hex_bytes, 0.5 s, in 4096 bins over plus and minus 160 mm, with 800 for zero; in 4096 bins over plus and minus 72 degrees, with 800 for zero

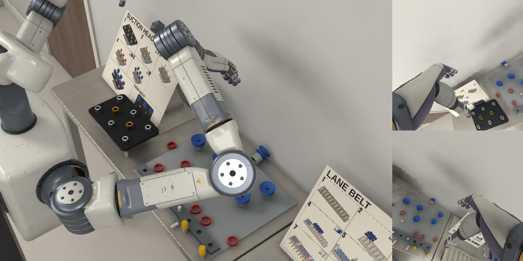R 6 926 1097, 0 100 0, 81 0 58, 96, tips 15 -12 123, 21 106 124, 4 106 125, -13 107 122, -28 104 102. L -186 859 1426, 0 100 0, -81 0 -58, 96, tips 15 12 123, 21 -106 124, 4 -106 125, -13 -107 122, -28 -104 102. Base. Camera 1445, -2 70 71, 100 3 0

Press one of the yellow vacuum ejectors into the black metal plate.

8008008008008008000008008008008008008008008008008008008008008008008008008008008008000008008008008008008008008008008008008008008008007F93AA730
